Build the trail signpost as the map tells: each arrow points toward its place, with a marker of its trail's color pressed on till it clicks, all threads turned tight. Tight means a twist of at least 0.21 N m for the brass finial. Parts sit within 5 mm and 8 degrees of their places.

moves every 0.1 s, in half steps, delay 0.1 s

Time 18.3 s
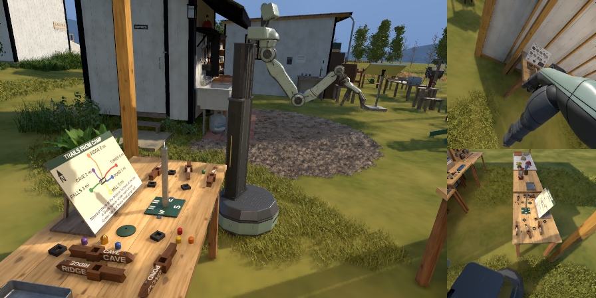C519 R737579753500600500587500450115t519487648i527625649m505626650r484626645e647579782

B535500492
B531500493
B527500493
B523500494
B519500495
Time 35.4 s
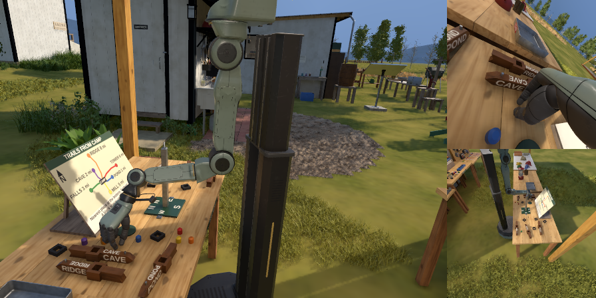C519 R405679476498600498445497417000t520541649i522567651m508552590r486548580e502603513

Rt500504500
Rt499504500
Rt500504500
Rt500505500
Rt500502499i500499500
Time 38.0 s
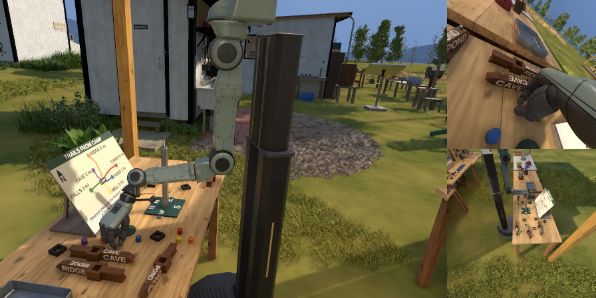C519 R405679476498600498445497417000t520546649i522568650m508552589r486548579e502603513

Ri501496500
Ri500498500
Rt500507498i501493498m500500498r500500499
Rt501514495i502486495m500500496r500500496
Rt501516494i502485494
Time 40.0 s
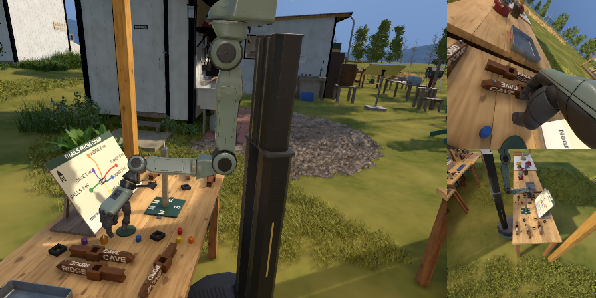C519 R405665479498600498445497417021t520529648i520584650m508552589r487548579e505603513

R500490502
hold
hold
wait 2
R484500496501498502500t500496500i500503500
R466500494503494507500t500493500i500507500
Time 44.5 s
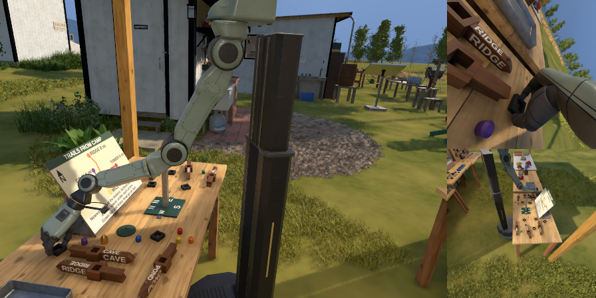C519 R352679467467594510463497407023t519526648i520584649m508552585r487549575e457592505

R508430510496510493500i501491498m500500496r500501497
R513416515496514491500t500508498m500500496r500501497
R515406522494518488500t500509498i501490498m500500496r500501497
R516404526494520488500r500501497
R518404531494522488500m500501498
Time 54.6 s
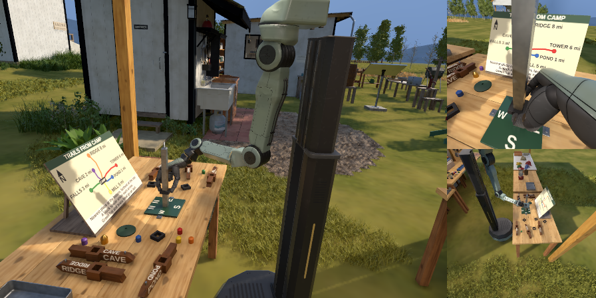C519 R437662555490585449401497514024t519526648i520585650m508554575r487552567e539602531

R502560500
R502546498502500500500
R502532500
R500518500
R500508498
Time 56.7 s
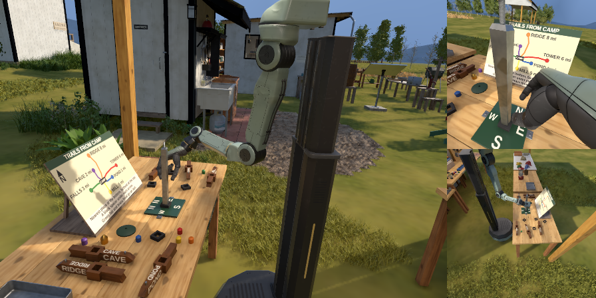C519 R437645564493588453400496507020t519529649i520584650m508552589r487549580e535601536

R488396504506488498500t501504500i501496500m500500498r500500498
R486396501506486500500t501500500i500500501m500500501r500499500
R486398497506484500500t500499500r500500501
R486398493506484500500r500500501
R483398485508484500500i500500499
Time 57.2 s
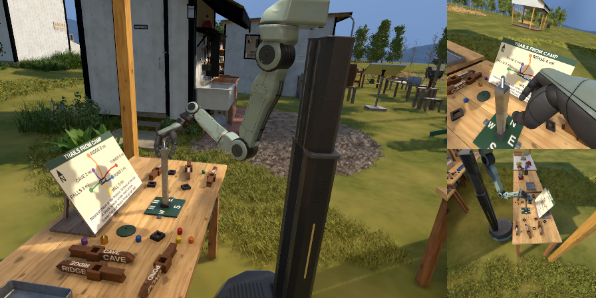C519 R434616565499591459400496495019t520530648i520583651m508552589r487548579e525598543

R479402477508480500500
R469414459510476500500
R462434439512472502500
R459470420512472504500
R459504410512472504500
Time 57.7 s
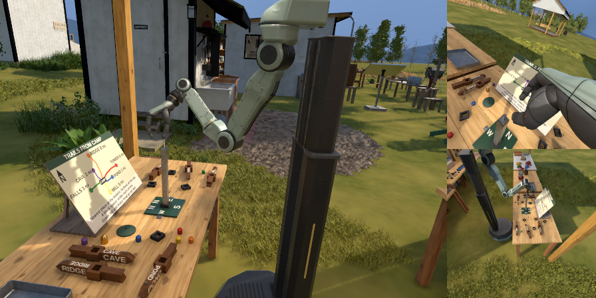C519 R427591556505595469404497474020t519529649i520583650m508552590r487548580e509592549

R461530411510476504500
R465546417508480504500
R469560421506482504500
R471566423504484504500
R473568427504484504500
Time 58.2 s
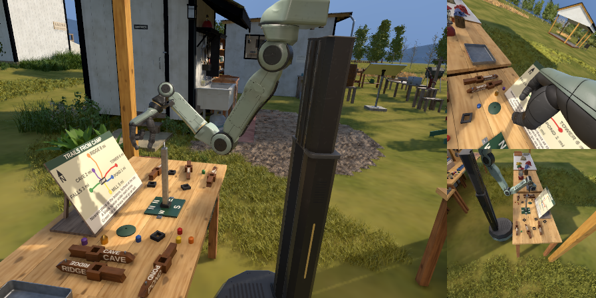C519 R417600533508598480412497452020t519529649i520583650m508552590r487548580e505592539

R475570429504484506500
R477574429504484506500
R478576431504480504500
R482578433506476506500
R486578435506474508500
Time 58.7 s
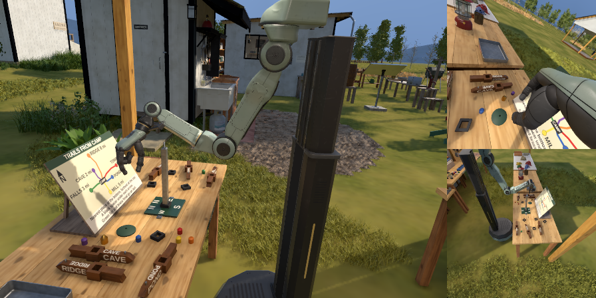C519 R410620513508599485422498437020t519529649i520583650m508552590r487548580e506593531

R492578440504472506500
R496574446504468506500
R502568456502466508500
R507562464502466508500
R511554472502466506500
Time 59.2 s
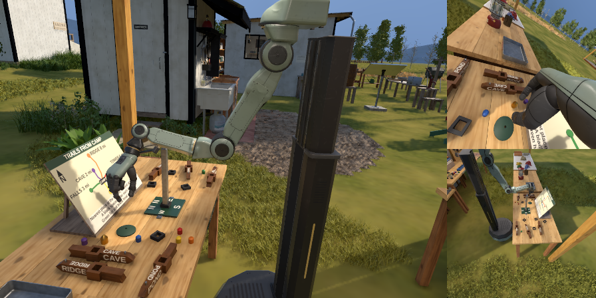C519 R408640497506599492444497417020t519529649i520583650m508552590r487548580e503592526

R515548479502466504500
R517544483502466506500
R519540487500464506500
R522536493500464504500
R524534497500466504500
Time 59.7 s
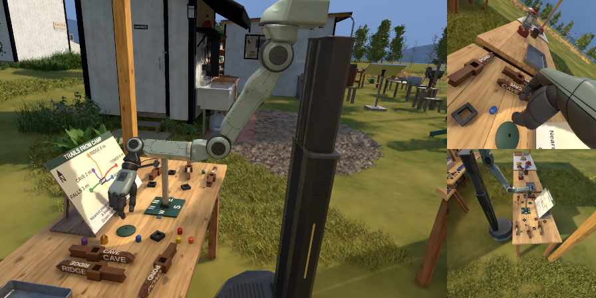C519 R412654491503600496476496403020t519529649i520583650m508552590r487548580e498590524

R522528499500470504500
R520522501500474502500
R518518503500478502500
R516514503500482502500
R512508502500486500500
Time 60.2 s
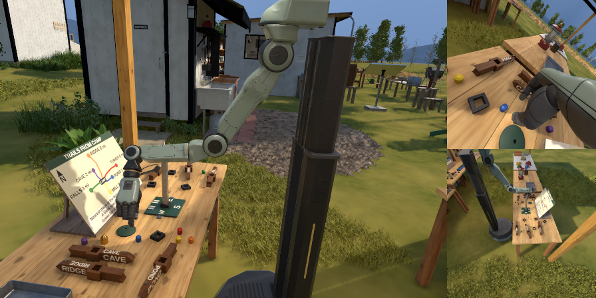C519 R418661490501600496504496400020t519529649i520583650m508552590r487548580e495588524

R506506500502492500500
R502502500502496500500
hold
hold
hold
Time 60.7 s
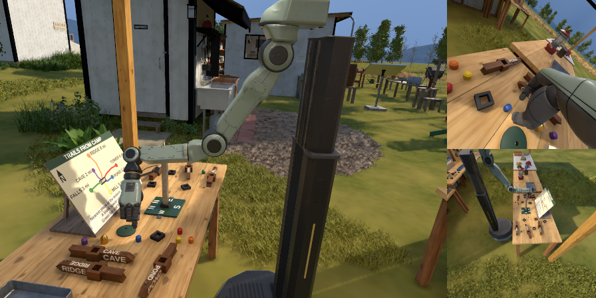C519 R419663491501600497511497401020t519529649i520583650m508552590r487548580e494588523

hold
R502516496
R506532492
R510544488
R511548486t500501500
R506546490t500505500i500497500
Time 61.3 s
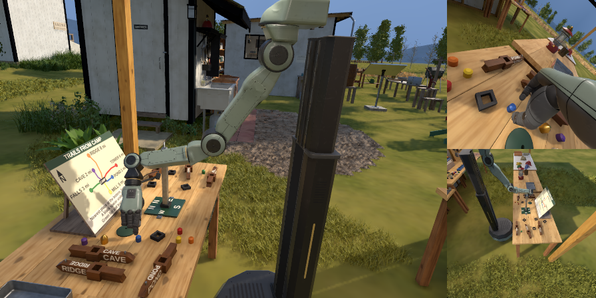C519 R421671489501600497511497401020t519529649i520583650m508552590r487548580e493587523

R504540496
R502530500t500504500i500497500
R500518500t500504500i500497500
R500508500i500497500
Rt500503500i500497500
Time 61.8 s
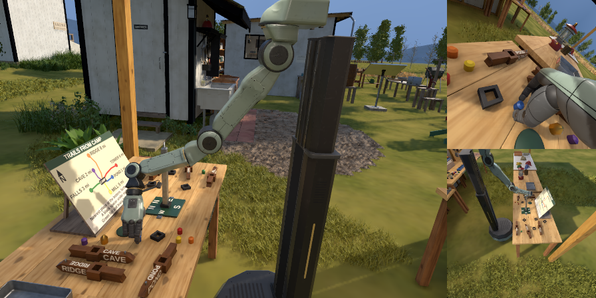C519 R422679488501600497511497401012t520535649i520579650m508552590r487548580e490584522

Rt500503500i500497500
Rt499504500i500497500
Rt500504500i501496500
Rt500502499i500498499m500500499
Rt501508498i501492498m500500497r500500498
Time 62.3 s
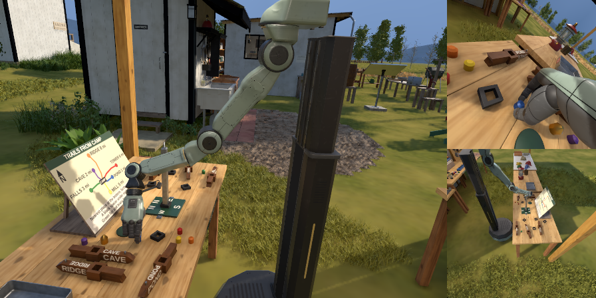C519 R422679488501600497511497401007t519538649i521576650m508552590r487548580e489584522

Rt502515495i502486495m500499496r500500496
Rt502516495i503484495m500500496
Rt502517495m500500496r500500496
Rt502516495i502484495m500500496r500500497
Rm500500496r500500497
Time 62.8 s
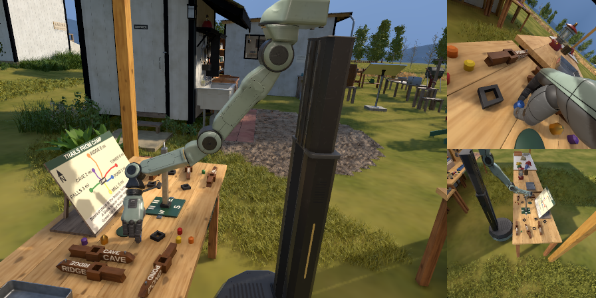C519 R422679488501600497511497401005t520540648i522575649m508552584r487549575e489584522

Rm500500496r500501497
R500498500
R502484496m500500496r500501497
R504470490
R511462472m500501497r500501497
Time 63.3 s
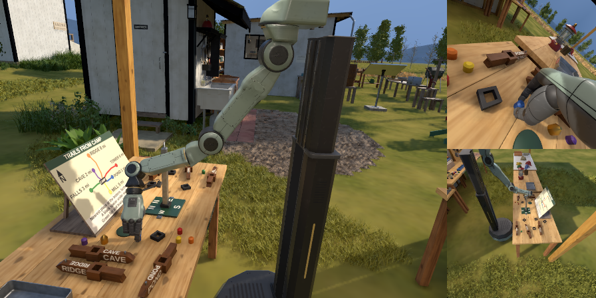C519 R422677487501600497511497401005t520540648i521575649m509552579r487550570e491585522

R516458453
R524464433
R529470417498500500500m500501499r500501499
R531476411
R529480409
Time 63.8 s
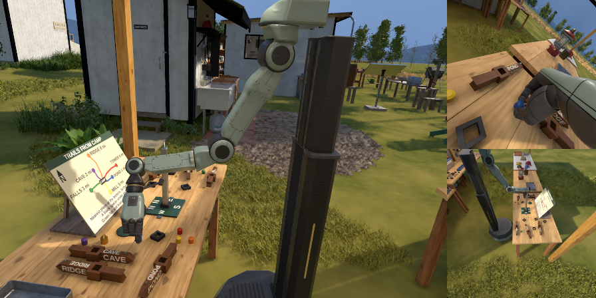C519 R428667470500600497511497401005t520540648i521575649m509554576r487551568e501591517

R529486409
R529490409
R529492407
R529494409
R529496417
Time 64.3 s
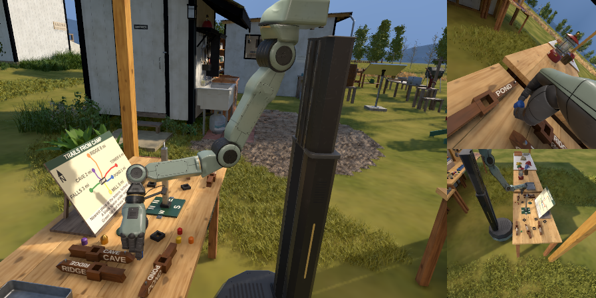C519 R436663444500600497511497401006t520540648i521575649m509554576r487551567e506592508

R525496429
R520496441
R518498453
R513498468
R507498480
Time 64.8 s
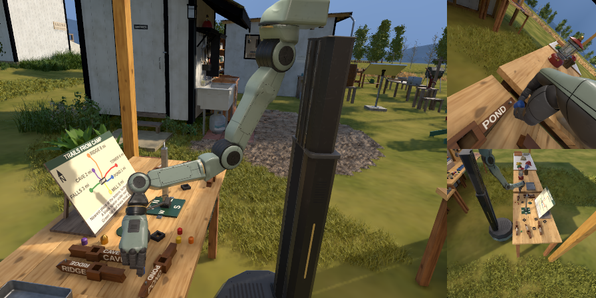C519 R442663428500600497511497401006t520540648i521575649m509554576r487551567e507591501

R502500490
hold
hold
hold
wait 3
R508508498
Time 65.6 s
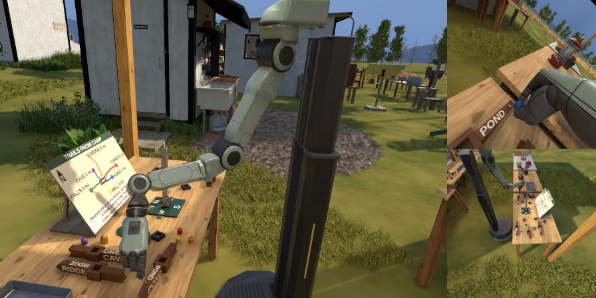C519 R443663425500600496511496401006t520540648i521575649m509554576r487551567e507591500

R516518499
R516522499
R512520498
R506518498
R502516500
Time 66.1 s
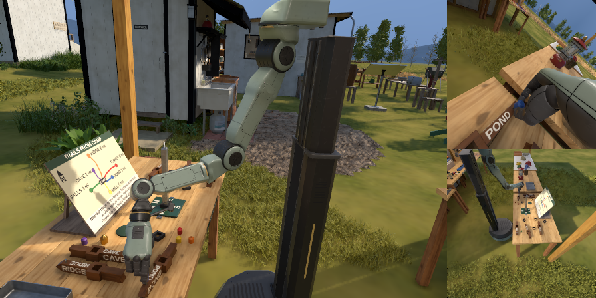C519 R446667425500600496511496401006t520540648i521575649m509554576r487551567e509592500

R500514500
R500512500
hold
Rt503516495
hold
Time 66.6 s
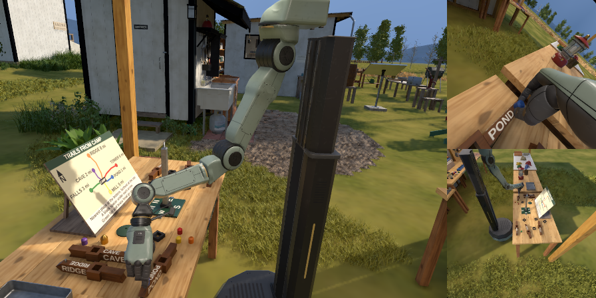C519 R446670425500600496511496401006t520540648i521575649m509554576r487551567e508592500

hold
R500504500t504530488i505472489m500500501r500500501
R500508500t507546475i509456476
R502514500t508552470i511451470
R502522502t508551470i511450470
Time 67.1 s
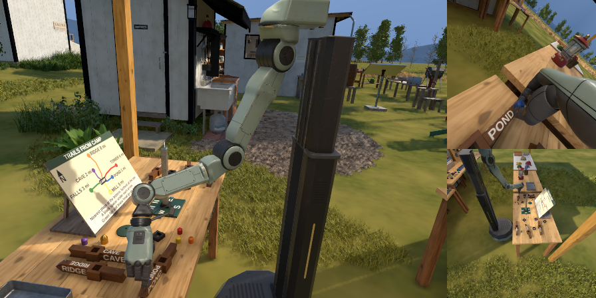C519 R446671425500600496511496401004t520541648i521575649m509554576r487551568e508591500

R502526502m500500499r500500499
R502530500t507549471i511449470
R502530498
hold
hold
R502514498t503526489i505471489
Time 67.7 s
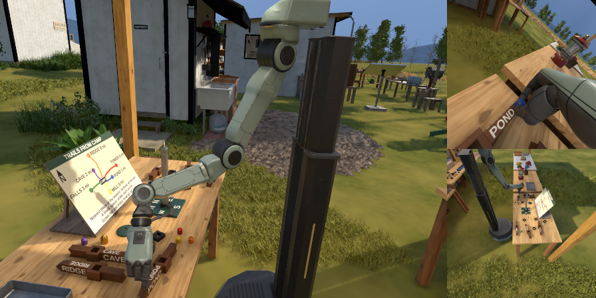C519 R446671425500600495511495401002t521544647i521577649m509554576r487551567e507591499

R502502498t500500501i500499500
R502500498t501500500i500501500
Rt500501499
R502502500t500501499i500501500
R502498500i500501500
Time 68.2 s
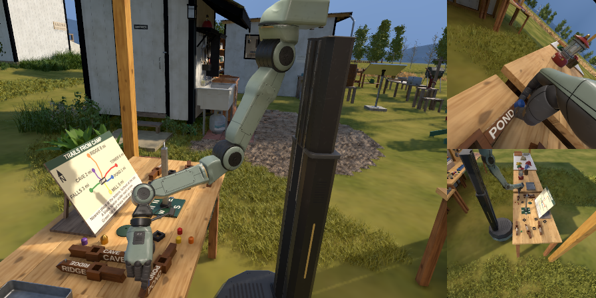C519 R446671425500600496511496401006t520541648i521579649m509554576r487551567e508592500

R500486500500496500500t501496500i500504500m500500501r500500501
R500474500500492502500t500490500i499506500m500499506r500498506
R500472502500486504500t500489501i499506500m500498509r500499506
R504478504500478504500t499493501i499502500m499498509r500499506
R502482502500472504500m499500507r500499506
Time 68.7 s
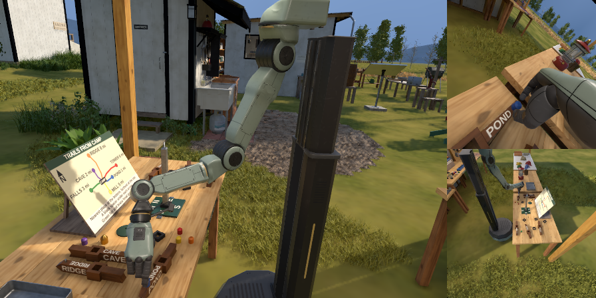C519 R446667425499600496518496402017t520533647i520585649m509553581r487550572e508592500

R500488504498470506500t500495501i500503501m500499504r500499505
R500492506498468506500t500492501i500507501m500500503r500499504
R502494508498466506500t500489500i500510500m500501502
R504494508496468506500t500490500i500509500
R504494510496468506500i500505500r500500501
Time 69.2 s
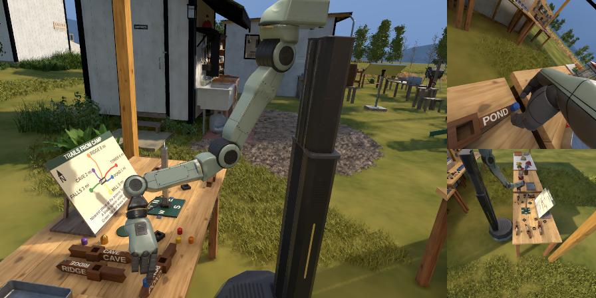C519 R447663426495600493546496411030t520523649i520592650m508552589r487549579e504589498

R503496516496468506500i500501500
R503496520496468506500
R505494524494468508500t500499500
R507494530494468508500
R507496538494468506500
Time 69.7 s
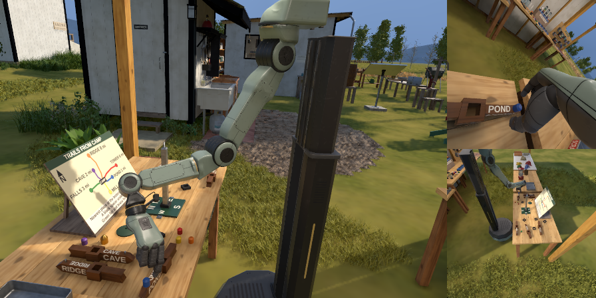C519 R448662431491598485572496430039t520516649i520597650m508553589r487549580e501588498

R504496544494468504500
R506498546494468504500
R506498548494470504500
R506498546494472504500
R504498542494474502500
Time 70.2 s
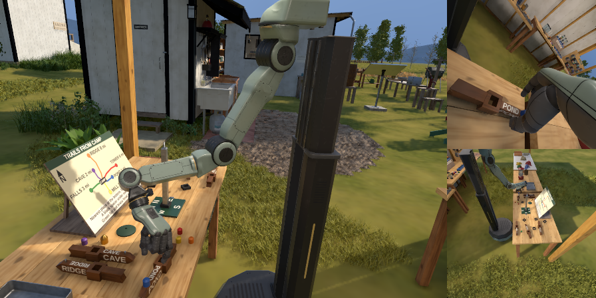C519 R450661443492597475590497456039t520516649i520596650m508553589r487549580e501589502

R505500534496478500500
R503500526498484500500
R501500520498488502500
R501500514500492500500
hold
